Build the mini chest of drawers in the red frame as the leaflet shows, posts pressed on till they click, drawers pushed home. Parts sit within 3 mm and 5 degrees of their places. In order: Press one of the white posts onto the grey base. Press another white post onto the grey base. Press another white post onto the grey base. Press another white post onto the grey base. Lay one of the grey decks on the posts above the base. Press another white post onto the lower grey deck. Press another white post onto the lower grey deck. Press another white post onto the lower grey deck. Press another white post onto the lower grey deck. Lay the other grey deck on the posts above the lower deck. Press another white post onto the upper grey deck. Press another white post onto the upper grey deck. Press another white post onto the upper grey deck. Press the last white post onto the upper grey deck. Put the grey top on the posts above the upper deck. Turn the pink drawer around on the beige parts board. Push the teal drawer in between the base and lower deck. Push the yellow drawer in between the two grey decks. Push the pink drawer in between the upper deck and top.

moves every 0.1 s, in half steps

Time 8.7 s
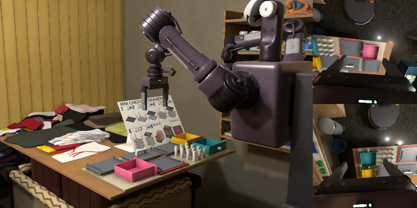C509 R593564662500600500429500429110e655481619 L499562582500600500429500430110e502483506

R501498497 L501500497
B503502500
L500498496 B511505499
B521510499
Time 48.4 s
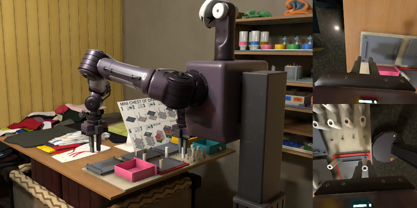C509 R532623617500600500569500428015e587520654 L433613593500600500572500569022e448514526

hold
R503500498
hold
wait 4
R501506497
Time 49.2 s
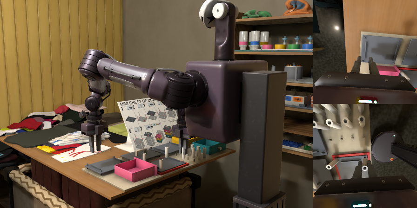C509 R532623616500600500569500428015e586520654 L433613593500600500572500569022e448514526

R501512497
R500512500
R500510500
R502512499
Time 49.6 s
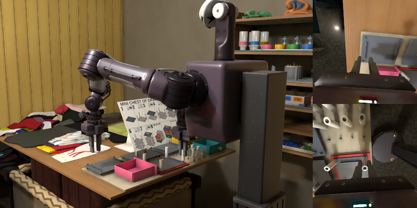C509 R532626616500600500569500428015e585522654 L433613593500600500572500569022e448514526

R503516498
R502518499
R502516499
R502516499
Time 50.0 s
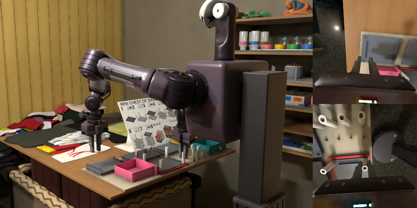C509 R532629616500600500569500428015e585523654 L433613593500600500572500569022e448514526

R502520499
hold
hold
R502518499
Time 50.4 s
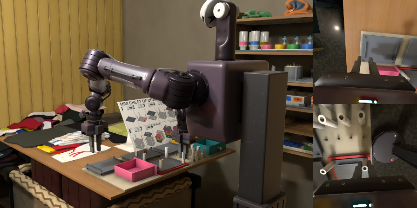C509 R532629616500600500569500428015e585524654 L433613593500600500572500569022e449515526

hold
R502516499
R502508499
R502500499500500500514
hold
R502498499
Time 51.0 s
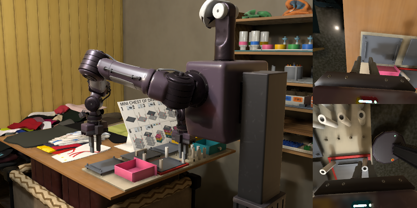C509 R532629616500600500570500428016e585524654 L433613593500600500572500569022e449515526

hold
R502494496
R502476499
R501456502500498500493
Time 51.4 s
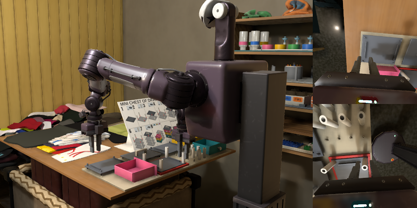C509 R532627616500600500570500428029e585523654 L433613593500600500572500569022e448514525

R500448516500488500500e516464495
R499450535500476500500e526466497
R496470565500456500500e535478501
R494490589500440500500e527486498
